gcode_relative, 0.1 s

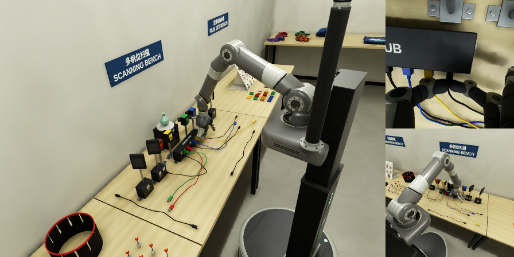R 644 8 34, 1 5 -100, 27 -96 -5, 0, tips 0 -14 157, 30 115 165, 0 9 160, -30 117 163. Base. Camera -272 1027 956, 60 -60 -52, -74 -67 -8

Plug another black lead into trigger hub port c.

G91 G1 X4.2 Y1.1 Z0.6
